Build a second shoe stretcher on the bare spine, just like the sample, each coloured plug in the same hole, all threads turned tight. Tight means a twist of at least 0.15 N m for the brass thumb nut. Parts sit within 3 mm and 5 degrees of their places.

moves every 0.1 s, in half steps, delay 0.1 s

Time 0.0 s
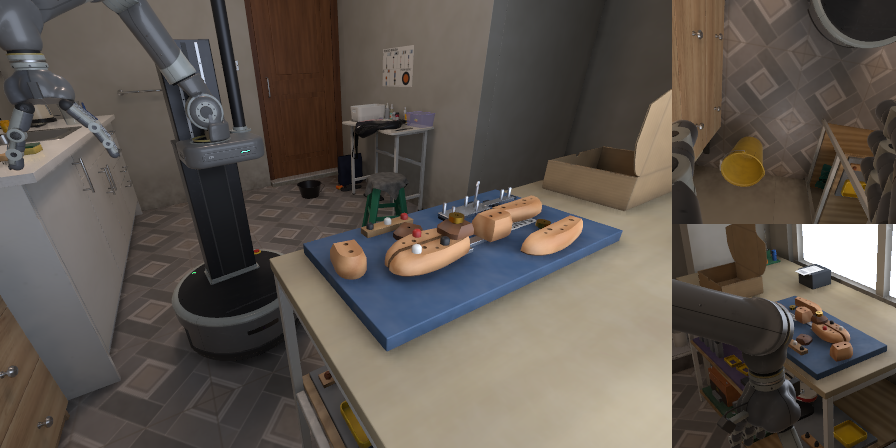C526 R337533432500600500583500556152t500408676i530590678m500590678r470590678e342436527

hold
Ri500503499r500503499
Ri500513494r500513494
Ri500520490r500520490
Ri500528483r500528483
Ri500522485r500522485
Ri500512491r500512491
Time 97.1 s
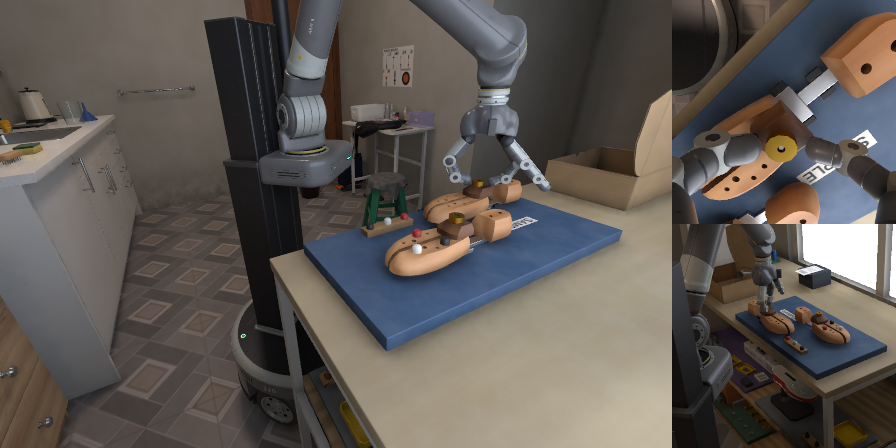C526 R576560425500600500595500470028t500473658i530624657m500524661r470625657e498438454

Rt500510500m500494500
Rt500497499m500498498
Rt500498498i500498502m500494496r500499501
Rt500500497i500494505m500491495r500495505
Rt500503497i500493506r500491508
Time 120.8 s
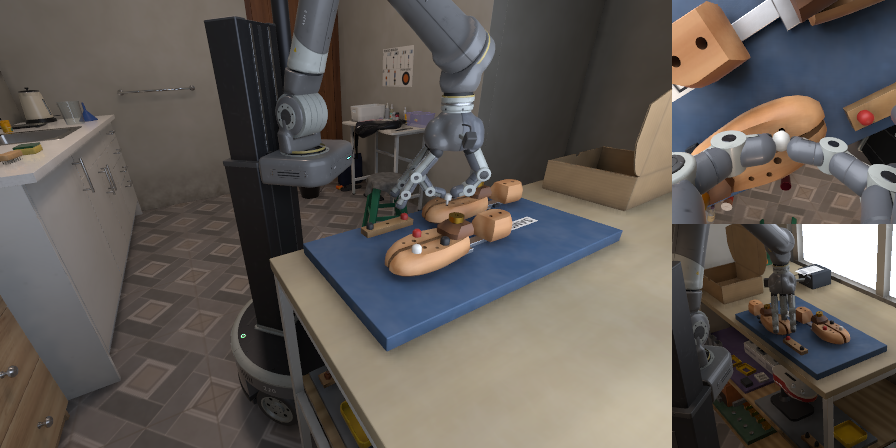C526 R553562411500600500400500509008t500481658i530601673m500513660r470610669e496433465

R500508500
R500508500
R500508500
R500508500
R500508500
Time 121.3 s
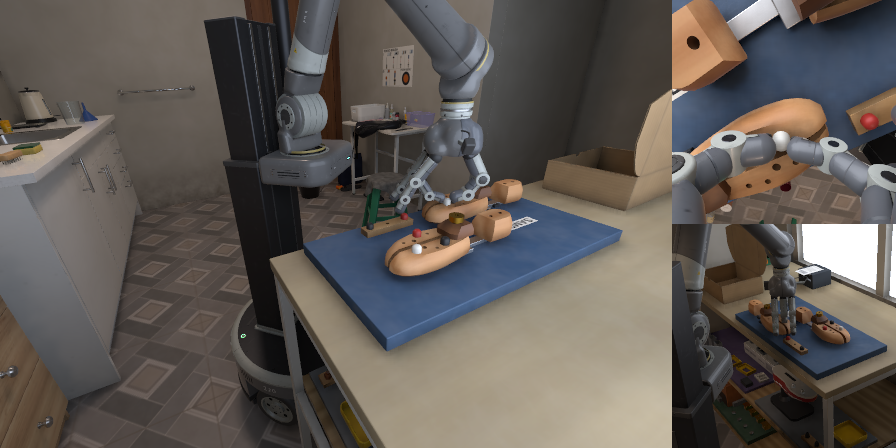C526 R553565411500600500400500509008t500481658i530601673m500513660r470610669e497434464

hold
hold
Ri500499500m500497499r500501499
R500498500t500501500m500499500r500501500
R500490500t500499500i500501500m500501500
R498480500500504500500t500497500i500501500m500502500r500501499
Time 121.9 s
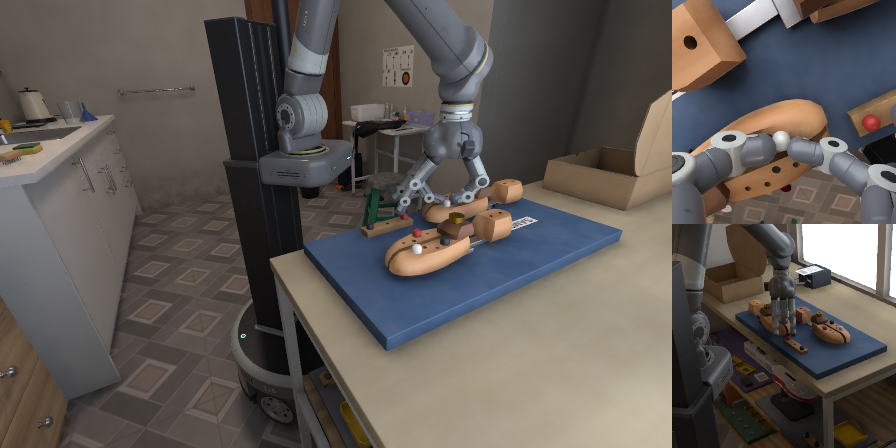C526 R553564411500600500400500509008t500481658i530601673m500513660r470609669e497434464

R488474500500514500500t500496500m500504500
R474476500500526500500t500492500i500510494m500511500r500507495
R456486500500546500500t500494500i500516490r500511492
R440494502500562500500t500496500i500516489r500512491
R434504502500568500500i500512490r500508493
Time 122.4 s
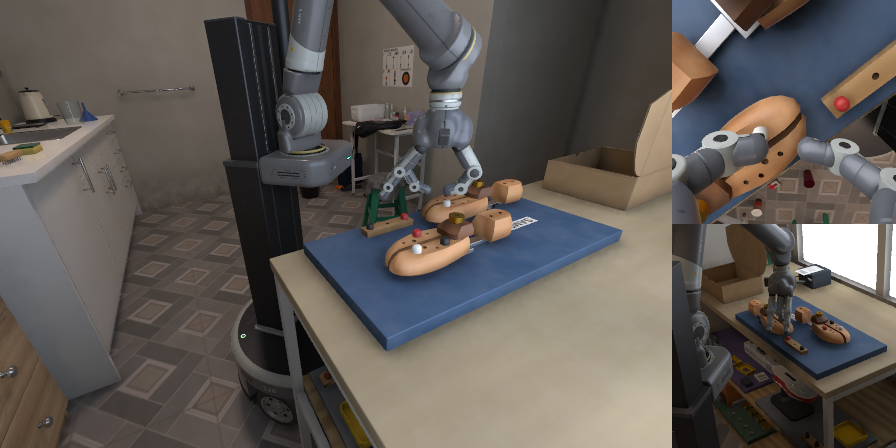C526 R541560411500600500413500549026t500474658i530617664m500524660r470620661e490431470

R436514502500566500500i500508493r500505496
R446520500502554502500i500506495r500504496
R460522500500542502500i500504497
R476520500500526500500
R488516500500512500500
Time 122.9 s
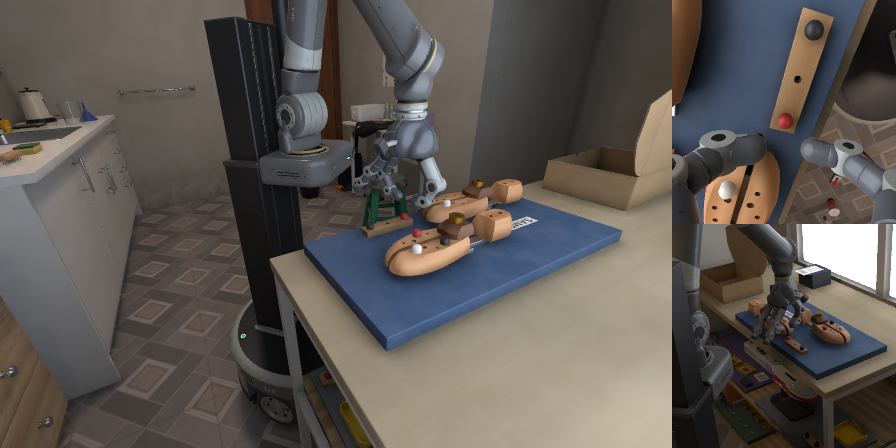C526 R530565411501600500440500580027t500473658i530625657m500524660r470624657e487430471

R496510500
R500504500
hold
hold
R500506500
R500514500
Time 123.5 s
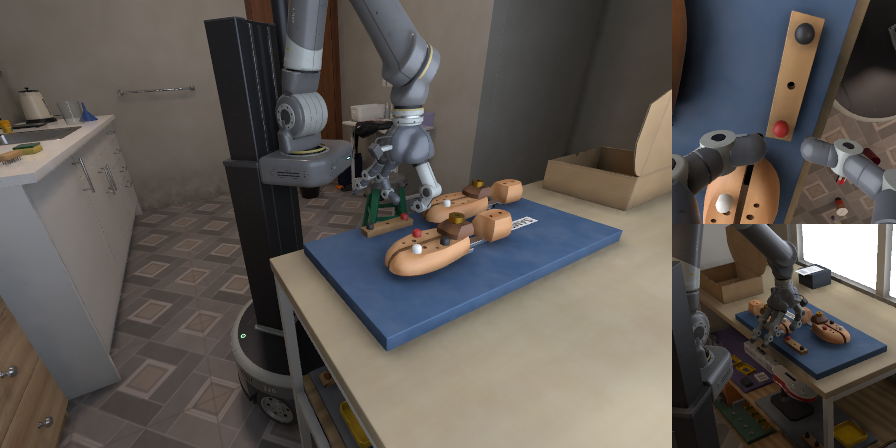C526 R530566411500600500440500580027t500473658i530625657m500524660r470625657e488430470

R500520500
R500524500
R500520500
R500516500
hold
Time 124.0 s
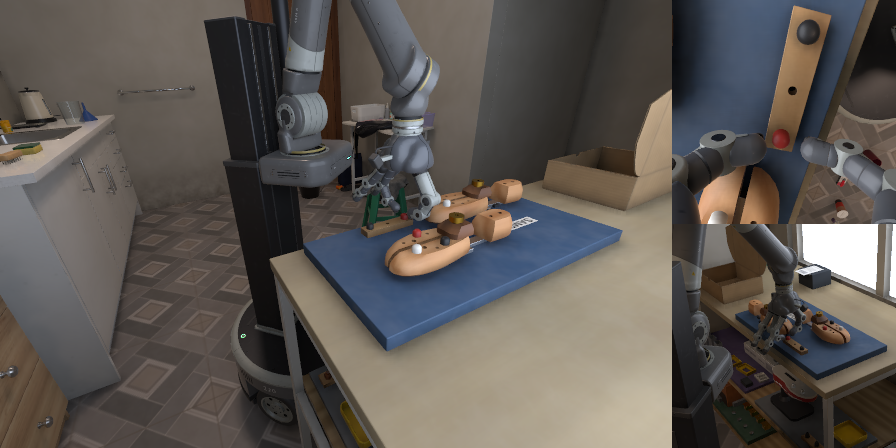C526 R530572411500600500440500580027t500473658i530625657m500524660r470625657e491432467

R500502500
hold
hold
Rt500505500m500495500
hold
Rt500505500m500495500
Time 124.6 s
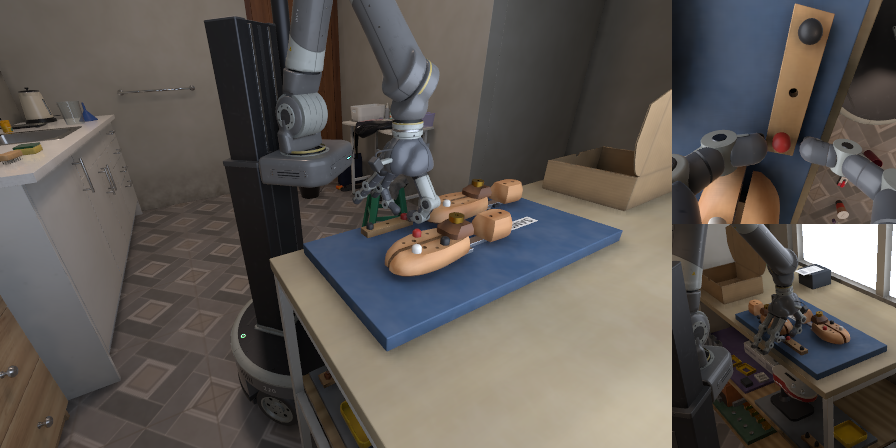C526 R530572411500600500440500580021t500476658i530625657m500521660r470625657e491432467

Rt500504500m500495500
Rt500503500m500495500
Rt500503500m500495500
Rt500504500m500495500
Rt500504500m500495500
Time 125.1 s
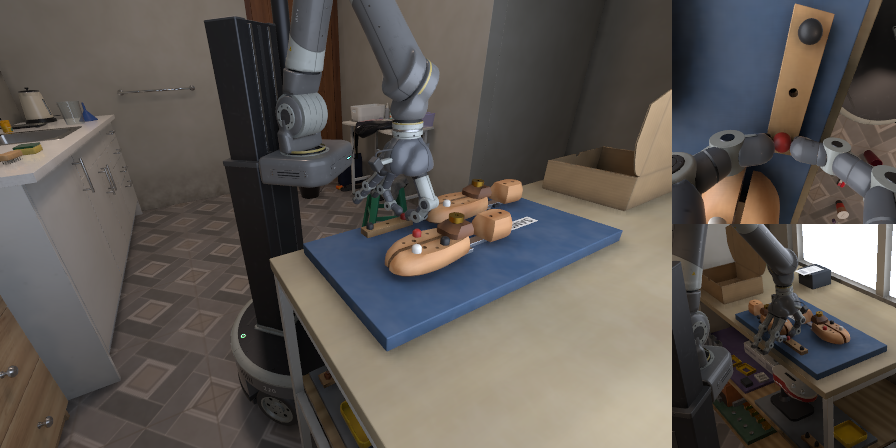C526 R530572411500600500440500580010t500481659i530625657m500514660r470625657e491432467

Rt500500499m500499499
Rt500501498i500497503m500496497r500496503
Rt500502498i500493506m500495497r500493506
Rt500503498i500493506m500495498r500492506
Ri500492506r500492506
Ri500492506r500492506
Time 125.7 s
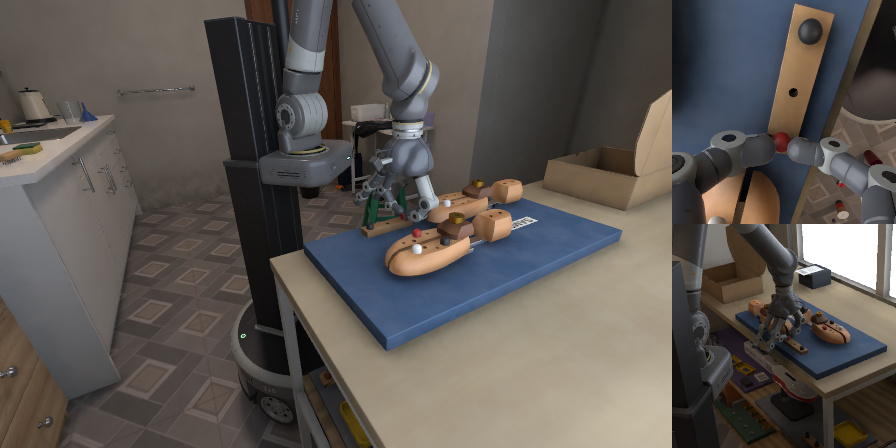C526 R530572411500600500440500580008t500481658i530617663m500513659r470616663e491432467

Ri500492506r500492505
Ri500492505r500492505
Rr500492505
R500496500
R500488500i500495503r500495503
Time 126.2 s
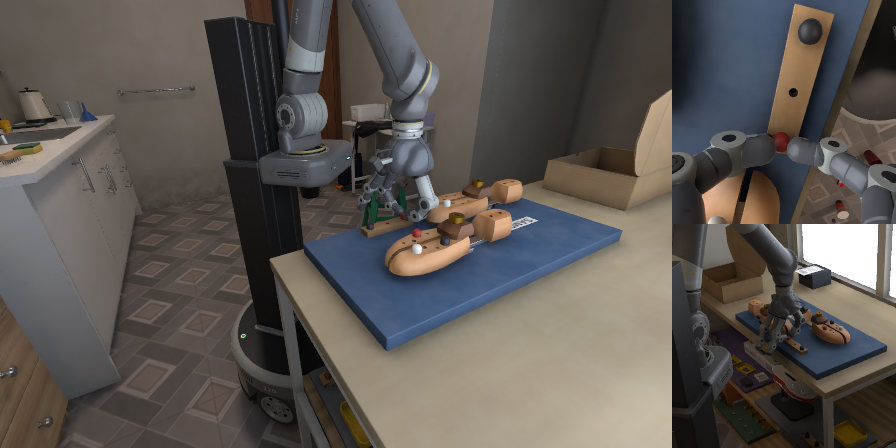C526 R530572411500600500440500580008t500481658i530607670m500513659r470606670e491432467

R500476500t500503498i500494503r500495503
R502466502
R514456506500498500500
R532448516500494500500
R554452526500492500500
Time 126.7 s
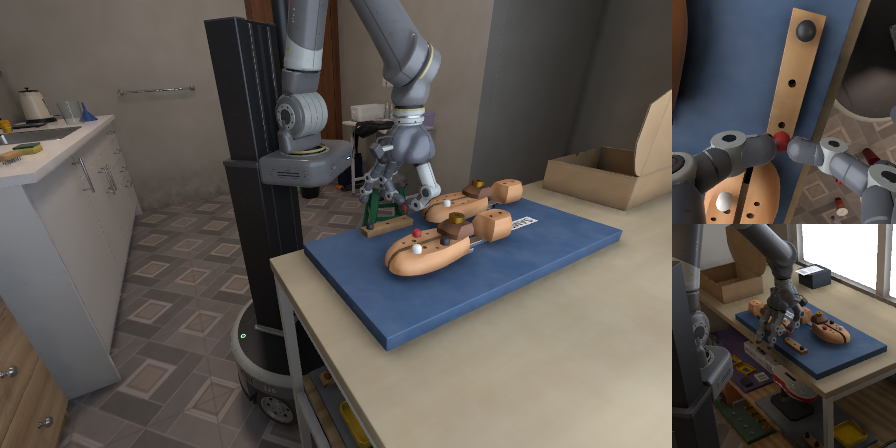C526 R533561412501600500438501579008t500481658i530601673m500513660r470600674e486429473

R570464534500490502500
R578478536500488502500
R578490538502488500500
R566504534502490498500
R550516524500492498500
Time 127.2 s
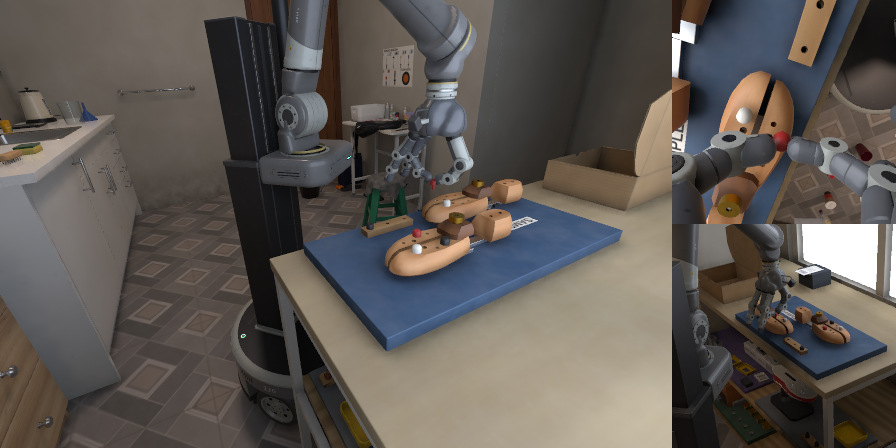C526 R551556422500600500431500573008t500481658i530601673m500513660r470600674e491430474

R532520514
R512518506500498500500
R502512500
R498506500
hold
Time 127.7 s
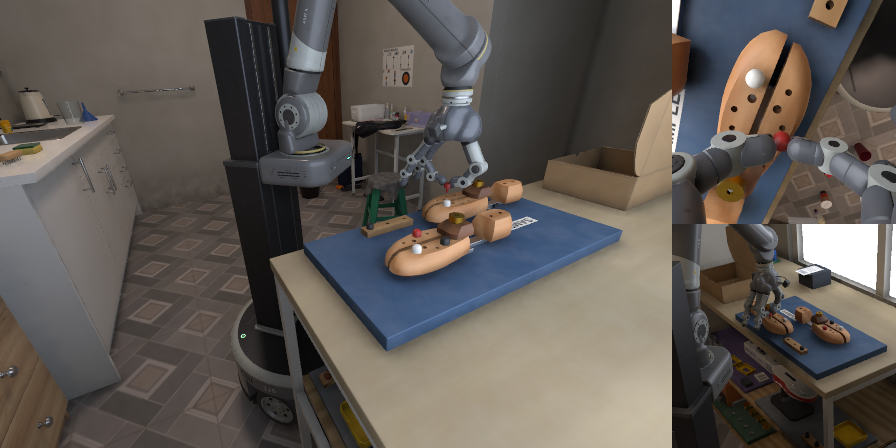C526 R557560424500600500429500571008t500481658i530601673m500513660r470600674e495432473

hold
hold
R500502500
R500506500
R500510500
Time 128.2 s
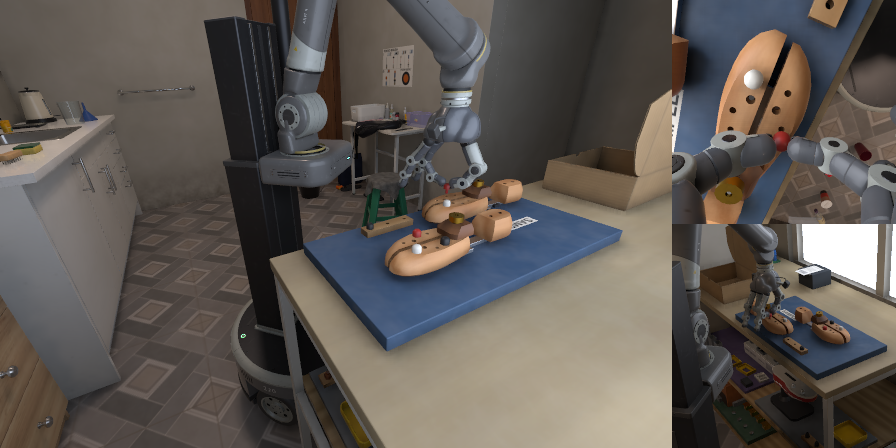C526 R557561424500600500429500571008t500481658i530601673m500513660r470600674e495432473

R500510500
R500508500
R500508500
R500508500
R500508500
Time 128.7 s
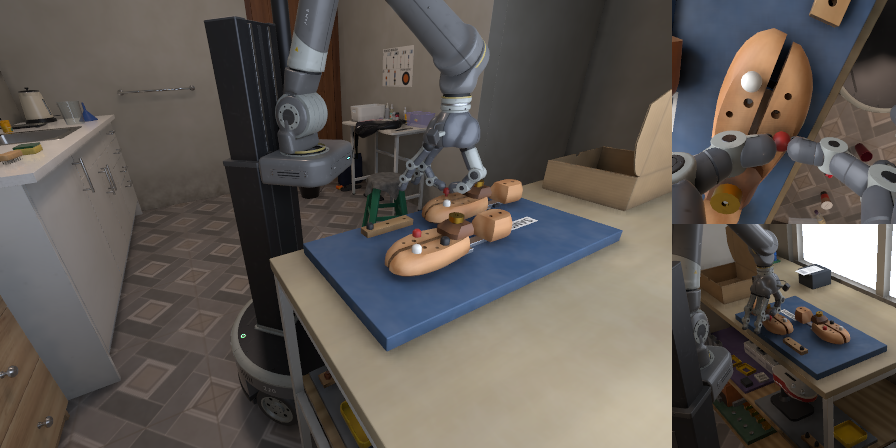C526 R557564424500600500429500571008t500481658i530601673m500513660r470600674e496432472

R500508500
R500508500
R500506500
hold
hold
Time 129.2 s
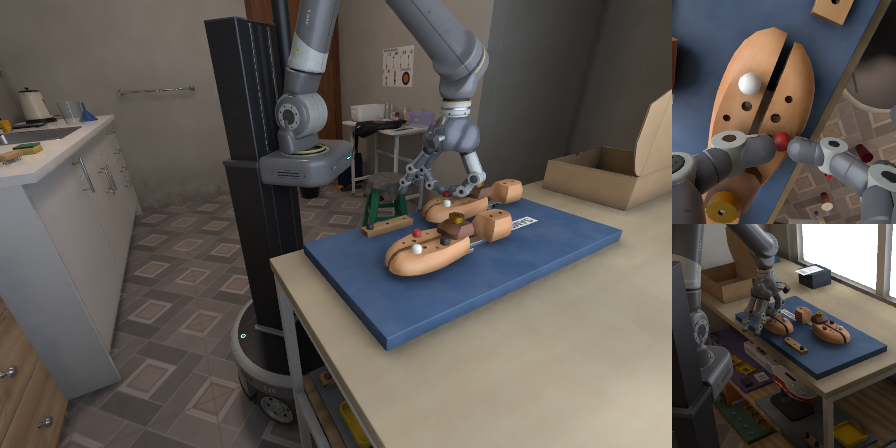C526 R557565424500600500429500571008t500481658i530601673m500513660r470600674e497433471

Rt500502499m500496498
R500498500t500501500m500499500
R500490500t500499500m500501500
R498482498t500498500m500502500
R488480494t500496500m500504500
